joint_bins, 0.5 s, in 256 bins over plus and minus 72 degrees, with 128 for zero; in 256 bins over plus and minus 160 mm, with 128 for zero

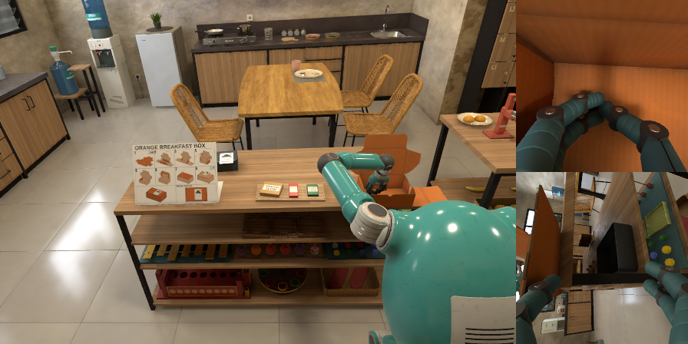R joints 29 70 -30 95 -14 28 -123, 525 -257 743, 58 77 -27, -1 -32 -95, 99, tips 0 -58 146, 12 58 147, -12 58 147. L joints 115 46 -90 92 -105 69 -15, 602 59 821, 34 0 -94, -2 -100 0, 0, tips 0 5 145, 12 -5 146, -12 -4 144. Torso joints 388. Base. Camera -726 520 1813, 84 6 -54, 3 -100 -6

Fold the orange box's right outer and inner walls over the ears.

153 148 112 135 120 135 154 95 128 153 126 128 108 128 128 108 128 128 128 128 128 128 128 128 0 128 128 128 128 128 128 128 128 128 128 128 128 128
